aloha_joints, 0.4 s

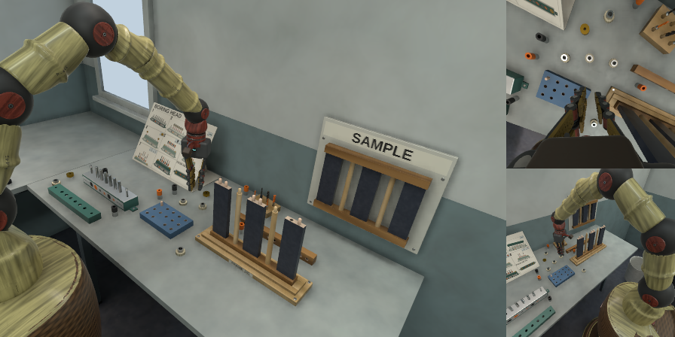R joints 9 22 29 83 0 46 -25, 640 -94 162, 0 -1 -100, 29 -96 0, 18. Torso joints 250. Base. Camera -219 -688 812, 80 35 -48, 44 -89 9
[0.151, 0.382, 0.505, 1.441, -0.007, 0.811, -0.436, 0.14, 0.250, 0.000, 0.000, 0.000]

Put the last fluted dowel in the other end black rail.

[-0.005, 0.397, 0.553, 1.471, 0.002, 0.716, -0.287, 0.14, 0.250, 0.000, 0.000, 0.000]
